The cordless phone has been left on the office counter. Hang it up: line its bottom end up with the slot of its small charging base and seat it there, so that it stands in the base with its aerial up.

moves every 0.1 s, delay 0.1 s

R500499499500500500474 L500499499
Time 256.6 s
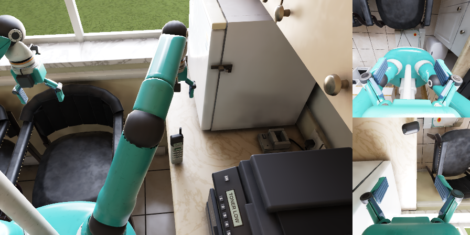C548 R501657413500600500400500490096e484618346 L400644396500600500600500510096e359615344

R500503498497499500500
R499508495493498499500
R498516493488497498500
R498521490484496497500
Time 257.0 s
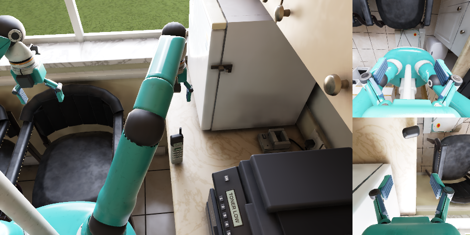C548 R500661411502599490401500488070e484619349 L400644396500600500600500510096e359615344

R498525488481495496500
R498527487480494496500
R497525488481495497500
R498521490483496497500
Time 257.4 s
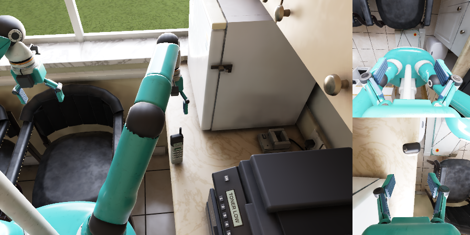C548 R499672406508592462402501480070e483622357 L400644396500600500600500510096e359615344

R499516492487496497500
R499511493490497498500
R499506495494499499500
hold
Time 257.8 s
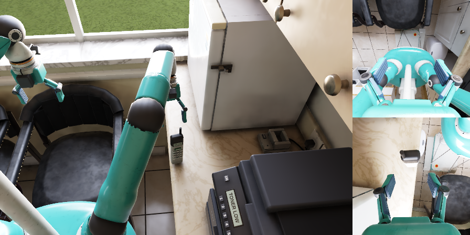C548 R499678404513585449403500476070e483624362 L400644396500600500600500510096e359615344

hold
hold
hold
hold
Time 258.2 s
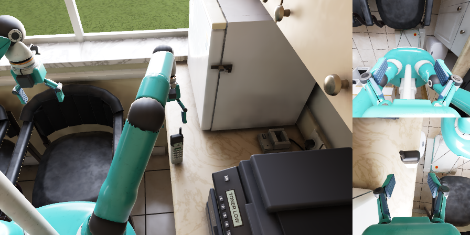C548 R499678404513585449403500476070e483625362 L400644396500600500600500510096e359615344

hold
hold
R501505494497500499500
R503513487493499498500
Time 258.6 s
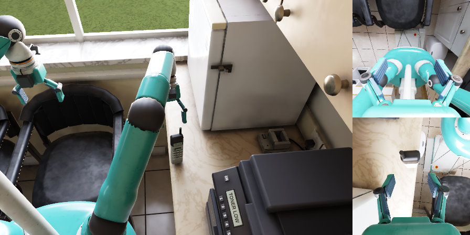C548 R499679403513584447403500476070e483625362 L400644396500600500600500510096e359615344

R506520481489499498500
R507524477487499497500
R507522477488499497500
R505518479491500497500
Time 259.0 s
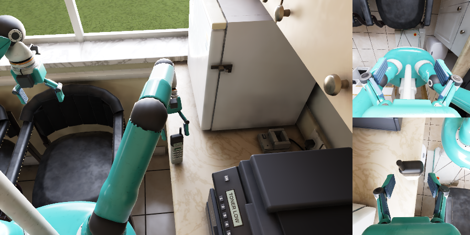C548 R502689394518573434403500474070e485626363 L400644396500600500600500510096e359615344

R504512483495500498500
R503508488
hold
R500500498
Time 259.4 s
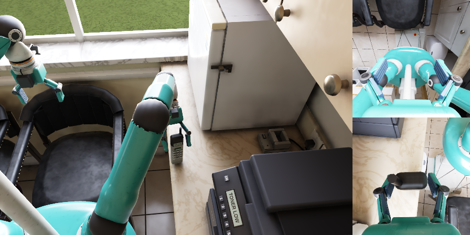C548 R503693388519569431403500474070e486626362 L400644396500600500600500510096e359615344

hold
hold
R500499500500500500460
hold
hold
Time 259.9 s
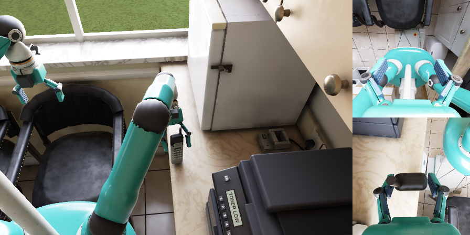C548 R503693388519570431403500474067e486626362 L400644396500600500600500510096e359615344

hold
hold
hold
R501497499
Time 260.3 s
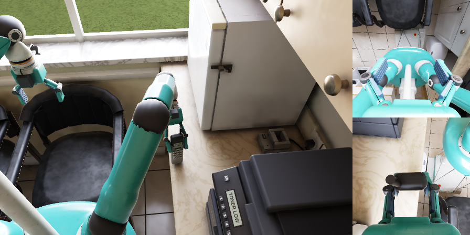C548 R503693389519570431403500474046e486626362 L400644396500600500600500510096e359615344

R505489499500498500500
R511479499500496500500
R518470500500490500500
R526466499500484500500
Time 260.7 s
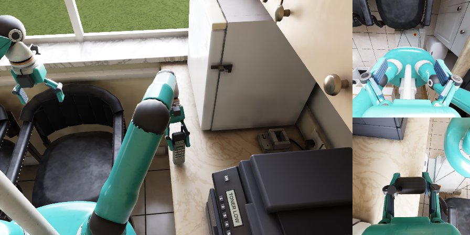C548 R506688388522570432405500470047e486624359 L400644396500600500600500510096e359615344

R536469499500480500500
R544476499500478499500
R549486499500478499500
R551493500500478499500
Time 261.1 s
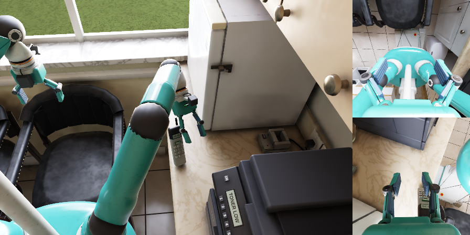C548 R523676388541570441418500443038e487621352 L400644396500600500600500510096e359615344

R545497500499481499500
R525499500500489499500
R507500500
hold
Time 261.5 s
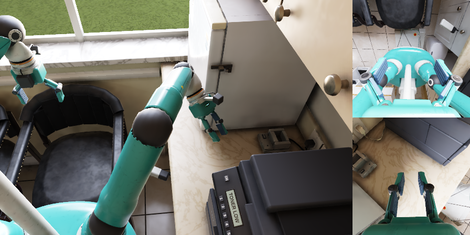C548 R538675388552570451431500427030e488621349 L400644396500600500600500510096e359615344

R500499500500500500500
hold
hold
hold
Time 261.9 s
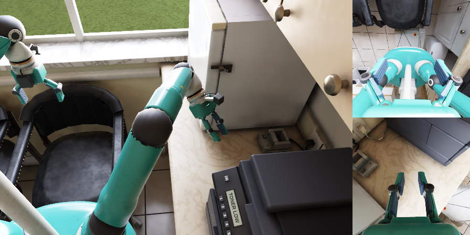C548 R538675388553570451432500427030e488621349 L400644396500600500600500510096e359615344

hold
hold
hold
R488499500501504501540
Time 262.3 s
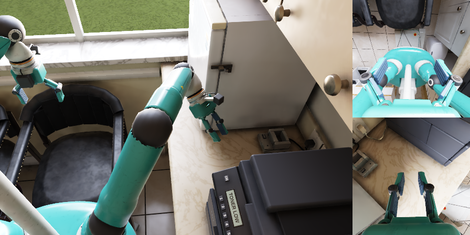C548 R538675388553570451432500427030e488621349 L400644396500600500600500510096e359615344

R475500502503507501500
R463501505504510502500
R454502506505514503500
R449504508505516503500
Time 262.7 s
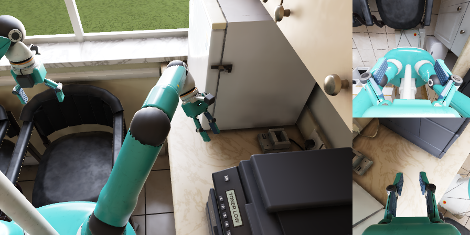C548 R525676390545573449424502435047e486620350 L400644396500600500600500510096e359615344

R447506511505516503500
R446507513506517504500
R446508514506517504500
R447510515506517504500
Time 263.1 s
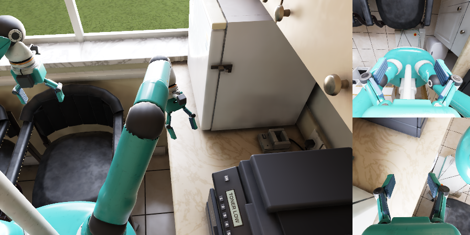C548 R502679395529579446410503456070e482621356 L400644396500600500600500510096e359615344

R448511517506517504500
R449512519506517504500
R451513520505516504500
R457513520504513503500
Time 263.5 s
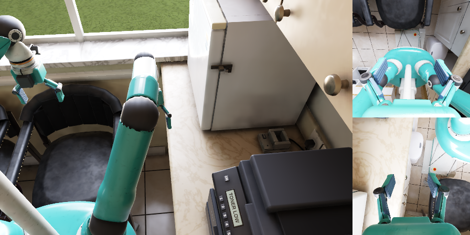C548 R480684403513584448402502479070e478623363 L400644396500600500600500510096e359615344

R464511518504509502500
R473509513
R481506509501502501500
R490503505
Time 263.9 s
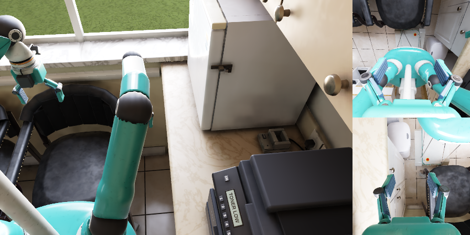C548 R466689409506587450401501490070e474625369 L400644396500600500600500510096e359615344

hold
hold
hold
hold
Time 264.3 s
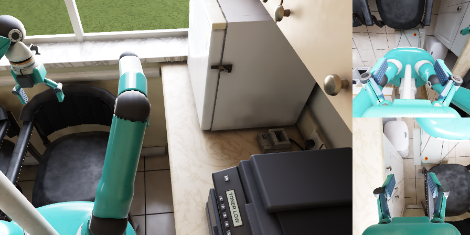C548 R464689410505587450400500490070e473626369 L400644396500600500600500510096e359615344

hold
R500501500 L500500499
R500504500e500505500 L500503499e500505500
R500507499e500509500 L500507500e500509500
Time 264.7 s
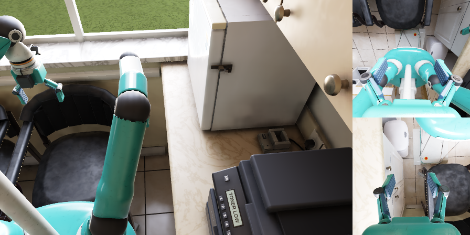C548 R464691410505587450400500490070e473626370 L400645396500600500600500510096e359615344

R500509499e500512500 L500510500e500512500
R500512499e500514500 L500513499e500515500
R500516499e500518500 L500516499e500518500
R500519500e500520500 L500519499e500520500
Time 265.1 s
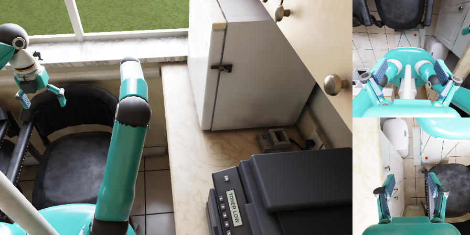C548 R464697410505587450400500490070e473633369 L400651396500600500600500510096e359622344

R500522500e500521501 L500522500e499520499
R500524500e501521501 L500524500e498520499
R500523499e501521501 L500522499e498520499
R500521499e500521500 L500520499e499520499
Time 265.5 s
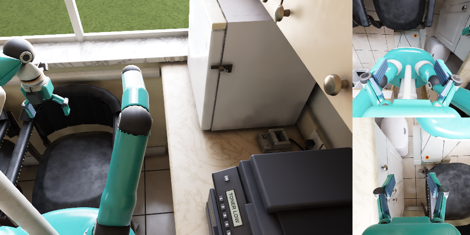C548 R464707410505587450400500490070e473642370 L400662396500600500600500510096e359630343

R500519500e500521500 L500519499e500520500
R500518500e500521500 L500519500e500521500
R500518500e500521500 L500519500e500521500
R500519499e500521500 L500519499e500521500
